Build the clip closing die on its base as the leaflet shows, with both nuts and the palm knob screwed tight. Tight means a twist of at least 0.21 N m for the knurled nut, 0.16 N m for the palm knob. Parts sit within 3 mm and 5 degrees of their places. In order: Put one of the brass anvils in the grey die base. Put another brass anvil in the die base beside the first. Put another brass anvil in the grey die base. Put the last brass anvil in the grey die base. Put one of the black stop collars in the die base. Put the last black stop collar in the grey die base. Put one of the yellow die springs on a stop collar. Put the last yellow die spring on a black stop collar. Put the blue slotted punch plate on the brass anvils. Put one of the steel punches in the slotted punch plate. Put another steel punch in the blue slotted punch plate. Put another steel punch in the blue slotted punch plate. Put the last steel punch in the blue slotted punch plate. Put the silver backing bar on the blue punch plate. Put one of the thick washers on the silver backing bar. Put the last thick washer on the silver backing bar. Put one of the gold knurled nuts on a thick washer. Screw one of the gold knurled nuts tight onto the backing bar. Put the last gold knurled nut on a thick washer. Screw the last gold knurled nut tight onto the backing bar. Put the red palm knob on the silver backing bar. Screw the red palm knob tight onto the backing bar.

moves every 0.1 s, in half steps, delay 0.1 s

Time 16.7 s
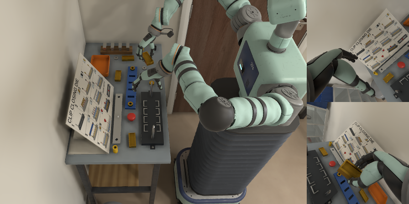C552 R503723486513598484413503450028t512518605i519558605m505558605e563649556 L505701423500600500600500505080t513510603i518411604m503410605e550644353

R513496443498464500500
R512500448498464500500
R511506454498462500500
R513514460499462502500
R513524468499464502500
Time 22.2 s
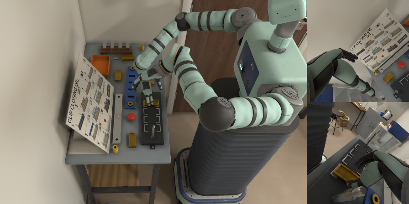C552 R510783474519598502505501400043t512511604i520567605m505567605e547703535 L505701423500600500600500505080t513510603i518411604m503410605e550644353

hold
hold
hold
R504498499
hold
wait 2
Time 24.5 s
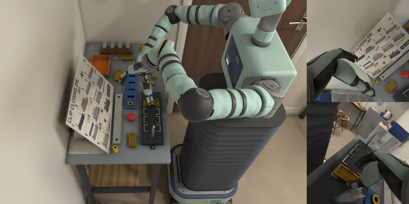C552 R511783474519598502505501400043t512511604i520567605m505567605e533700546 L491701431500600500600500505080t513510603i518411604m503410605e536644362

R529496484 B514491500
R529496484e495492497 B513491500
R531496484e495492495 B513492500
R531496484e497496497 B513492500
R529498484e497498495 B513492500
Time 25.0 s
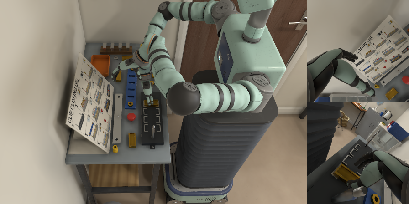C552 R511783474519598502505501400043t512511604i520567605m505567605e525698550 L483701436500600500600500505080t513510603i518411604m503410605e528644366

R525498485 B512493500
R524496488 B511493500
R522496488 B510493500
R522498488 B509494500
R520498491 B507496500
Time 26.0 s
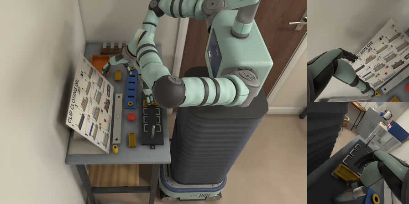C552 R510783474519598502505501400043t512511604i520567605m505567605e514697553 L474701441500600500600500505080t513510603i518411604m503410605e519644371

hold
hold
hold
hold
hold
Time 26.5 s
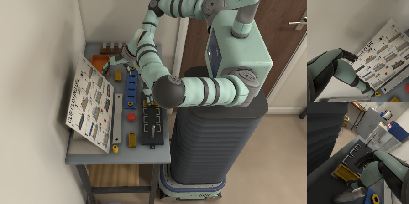C552 R511783474519598502505501400043t512511604i520567605m505567605e514697553 L474701441500600500600500505080t513510603i518411604m503410605e519644371

L502496500
R502496500
Re495502503 Le500508500
Re491504506 Le502514500
R502496500e489508507 L502496500e502516500
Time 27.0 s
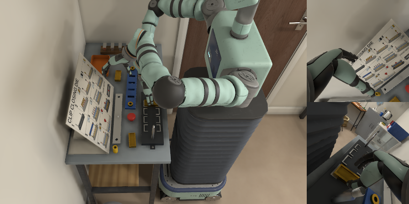C552 R511783474519598502505501400043t512511604i520567605m505567605e513697554 L474701441500600500600500505080t513510603i518411604m503410605e520645371

Re490506509 Le502516500
Re490508509 L502494500e502518500
Re490510509 Le502520500
Re490510509 Le502522500
R504496499e489510507 L504496499e500522500
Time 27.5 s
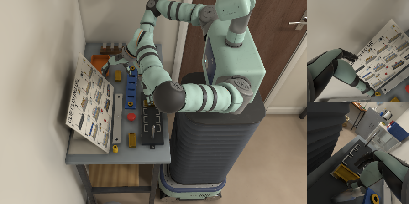C552 R510782474519598502505501400043t512511604i520567605m505567605e511699556 L474701441500600500600500505080t513510603i518411604m503410605e521650370

Re491510506 Le500520500
R502498500e495510505 Le500516500
Re497510503 L502498500e498512500
Re496506501 Le498508500
hold
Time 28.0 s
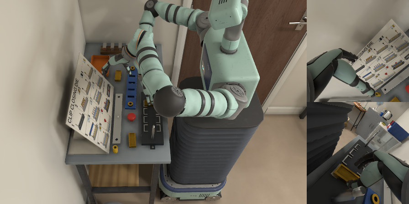C552 R510782474519598502505501400043t512511604i520567605m505567605e509701558 L474701441500600500600500505080t513510603i518411604m503410605e521654370

hold
hold
hold
hold
R491496504
R476492512500498502500
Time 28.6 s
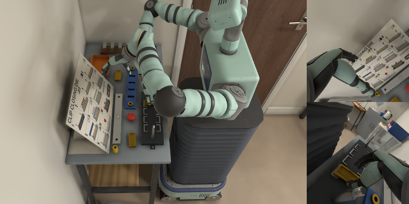C552 R510782474519598502505501400043t512511604i520567605m505567605e509701558 L474701441500600500600500505080t513510603i518411604m503410605e521654370

R459494527499498504500
R446496540499498504500
R438498557500498506500
R435498570500498506500
R439498579500498506500
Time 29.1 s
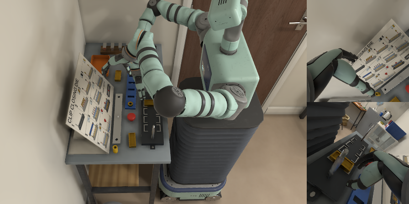C552 R496782486515599501507500400043t512511604i520567605m505567605e515703565 L474701441500600500600500505080t513510603i518411604m503410605e521654370

R445498584
R450500587501498504500e520502522
R452500588501498506500e517500518
R452502588501498506500e516504515
R454506588500498506500e513510511
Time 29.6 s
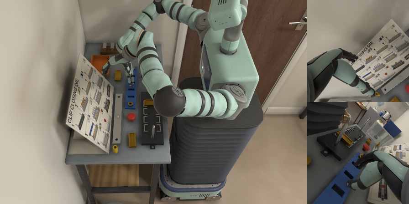C552 R481782510511599501509500400043t512511604i520567605m505567605e522704572 L474701441500600500600500505080t513510603i518411604m503410605e521654370

R456508589
R461510592501500506500
R468510593501500506500e514534505
R476512595501498506500e517546504
R489512598501498506500e524544506
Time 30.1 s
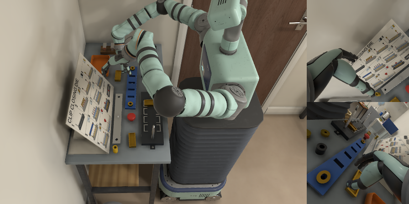C552 R470785536506600500510499401043t512511604i520567605m505567605e526711575 L474701441500600500600500505080t513510603i518411604m503410605e521654370

R504508598501498506500e525538510
R517506593501500506500e528528514
R524504580501500504500e528522514
R524500562501498504500e521514511
R521500542501498504500
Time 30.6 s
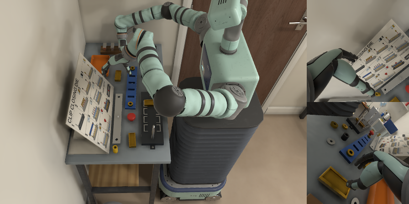C552 R472788561501600499512499401043t512511604i520567605m505567605e534718579 L474701441500600500600500505080t513510603i518411604m503410605e521654370

R512498522
hold
hold
hold
R503496497
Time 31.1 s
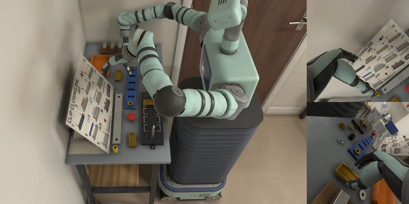C552 R474788565500600500512500401043t512511604i520567605m505567605e535718579 L474701441500600500600500505080t513510603i518411604m503410605e521654370

R503498497
R503512497
R503528497
R503530497
R503524497
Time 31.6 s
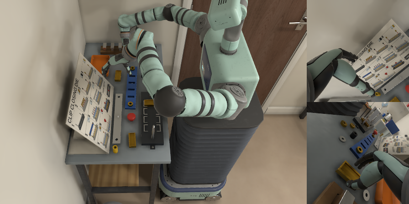C552 R474793565500600500512500401043t512511604i520567605m505567605e534721578 L474701441500600500600500505080t513510603i518411604m503410605e521654370

R503512497
hold
hold
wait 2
Rt500503500i500497500m500497500
Rt500505500i500495500m500495500
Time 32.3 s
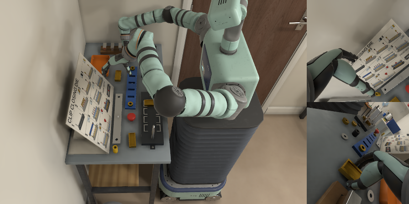C552 R474795565500600500512500401042t512512604i520566605m505566605e534722577 L474701441500600500600500505080t513510603i518411604m503410605e521654370

Rt500505500m500495500
Rt500505500i500495500m500495500
Rt500499500i500495500m500495500
Rt500499500i500495500m500495500
Rt501505499i500498499m500498499
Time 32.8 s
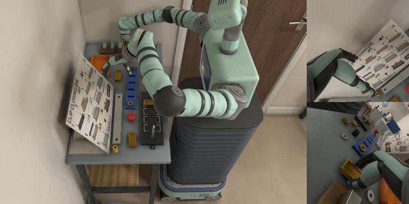C552 R474795564500600500512500401032t512514605i520559606m505559606e534722577 L474701441500600500600500505080t513510603i518411604m503410605e521654370

Rt502518496i499494498m500495497
Rt503529492i499489497m500490496
Rt503530490i499487496m500488495
Ri499485496m500486495
Rt502529490
Rm499486495
hold
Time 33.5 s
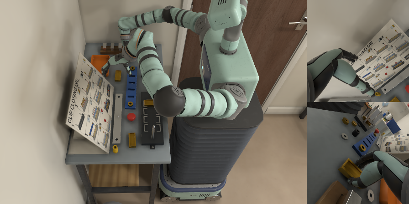C552 R474795565500600500512500401028t513518604i521559605m506559605e534722577 L474701441500600500600500505080t513510603i518411604m503410605e521654370

hold
hold
R500484498
R497472497
R488472486
R477476473
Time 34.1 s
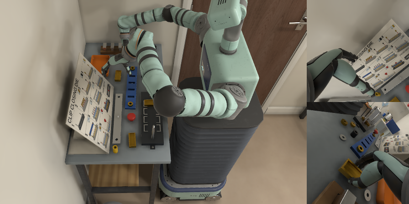C552 R473792564500600500512500401028t512518604i521558605m506559605e533721577 L474701441500600500600500505080t513510603i518411604m503410605e521654370

R467476453
R462472437502502500500
R469472427
R484474419500502502500
R503474413t504529490e496488501
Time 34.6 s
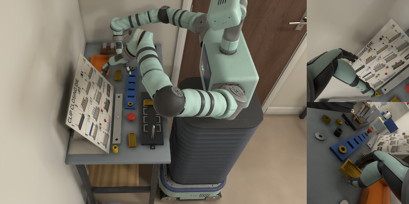C552 R464787547500600501511501401028t512518604i521558605m506559605e528720573 L474701441500600500600500505080t513510603i518411604m503410605e521654370

R518472407498502500500e501486506
R529474404e504490507
R538478404498502500500
R545480406
R549482407
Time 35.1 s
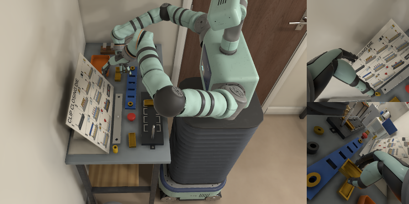C552 R471781521500600501509501400028t513518604i521559605m506559605e529717575 L474701441500600500600500505080t513510603i518411604m503410605e521654370

R551484409498502500500
R554486410
R556488412500502498500
R558490411
R559492413
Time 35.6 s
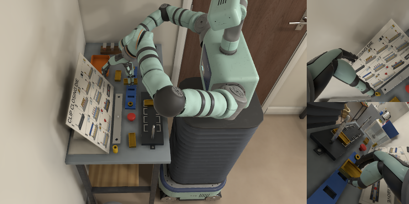C552 R485779497500600501508501400028t513518604i521558605m506559605e527718573 L474701441500600500600500505080t513510603i518411604m503410605e521654370

R561494413498502500500
R561496416
R564500418
R566504419500502500500
R565508424
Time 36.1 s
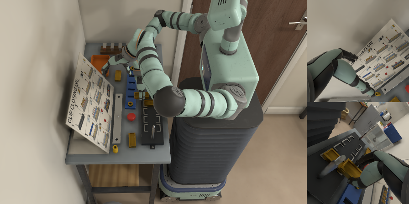C552 R502780474500600501506501400028t513518604i521559605m506559605e521724565 L474701441500600500600500505080t513510603i518411604m503410605e521654370

R558512434498502499500
R548518447498502499500
R534522465
R520522483
R509512494500502500500
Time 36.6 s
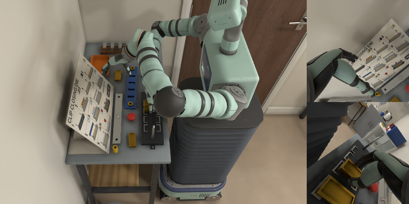C552 R513786461500600500505500400028t513518604i521559605m506559605e520734556 L474701440500600500600500505080t513510603i518411604m503410605e521654370

hold
hold
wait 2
R500500502
R501506504
R500510502t505529490i497485495
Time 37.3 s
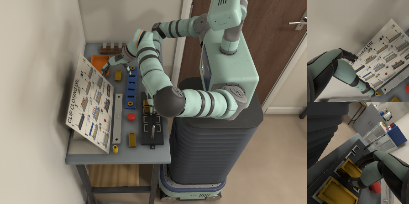C552 R512788461500600500504500400028t513518604i521558605m506559605e521735556 L474701440500600500600500505080t513510603i518411604m503410605e521654370

R502510500
R502504500
hold
hold
R502498501t502523493i499489497m499490496
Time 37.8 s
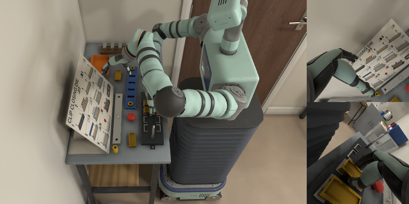C552 R512790461500600500504500400028t514518604i519558605m505558605e521735556 L474701440500600500600500505080t513510603i518411604m503410605e521654370

Rt501508498i500496499m500496499
Rt500499500i500501500m500501500
Rt500499500i500501500
Rt501498500i500501500m500501500
Rt501498500i500502500m500502500
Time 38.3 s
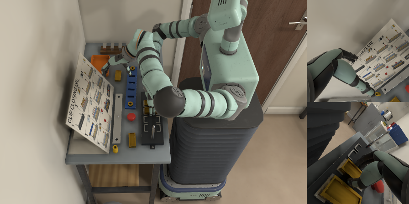C552 R513790461500600500504500400033t513515604i520561605m505561605e521736556 L474701440500600500600500505080t513510603i518411604m503410605e521654370

Rt500494500i500505500m500505500
Rt499496500i500506500m500505500
R502498500t499498500i500503500
hold
hold
Rt499500500
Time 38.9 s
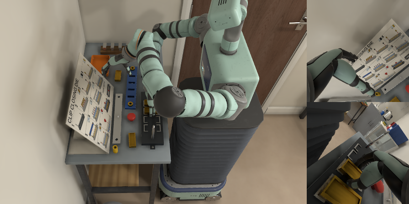C552 R513790462500600500504500400040t512513604i520566605m505566605e521736556 L474701440500600500600500505080t513510603i518411604m503410605e521654370

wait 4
R502498501
hold
Rt500499500
Rt500498500
hold
E500502
E502519
E506548
E510577
Rt500497500 E511593
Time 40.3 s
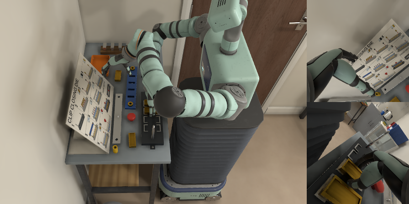C552 R513790462500600500504500400040t512513604i520566605m505566605e521735556 L474701440500600500600500505080t513510603i518411604m503410605e521654370

E511589
E508563
hold
hold
Rt501497501
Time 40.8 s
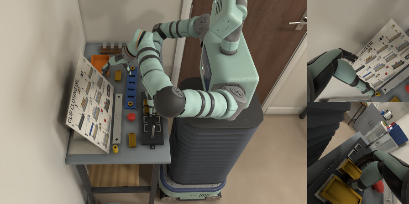C552 R513790462500600500504500400041t512513604i520566605m505566605e521735556 L474701440500600500600500505080t513510603i518411604m503410605e521654370

hold
hold
hold
R502480502t501497500i500501500
R502462502500498500500t501492499i500505500m500504500
R502460500500494500500t500494499
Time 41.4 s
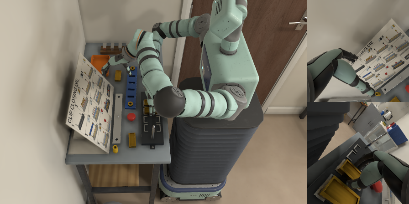C552 R513786462500600500505500400045t513509605i520567605m505567605e520733556 L474701440500600500600500505080t513510603i518411604m503410605e521654370

R498468502500490500500t500498499
R490478512502480500500
R482486522502470500500m500501500
R474490533500464500500
R467490543500464500500
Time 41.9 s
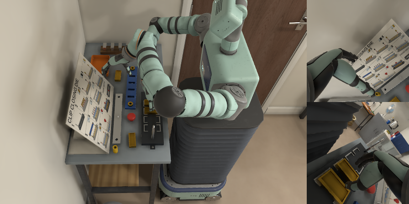C552 R508781467500600501526501404050t513508604i520571605m505570605e516725558 L474701440500600500600500505080t513510603i518411604m503410605e521654370

R463492550500464500500
R457494555500464500500
R456496557500464500500
R453498562500464500500
R449502564502466500500
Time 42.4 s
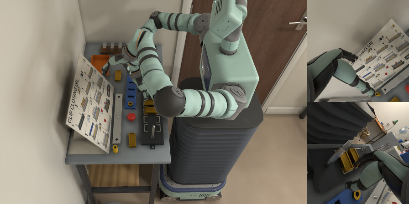C552 R496780482500600500557500418050t513508604i520571605m505571605e516720561 L474701441500600500600500505080t513510603i518411604m503410605e521654370

R447502567502466500500
R448504569502464500500
R449506566502464502500
R449506566502464502500
R449506566502464502500
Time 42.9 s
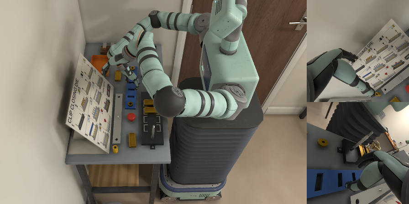C552 R482782501500600499581499441050t513508604i520571605m505571605e513718558 L474701441500600500600500505080t513510603i518411604m503410605e521654370

R451508566502464502500
R451508564502464502500
R454510559504464501500
R457508555504464501500
R463508550504464501500
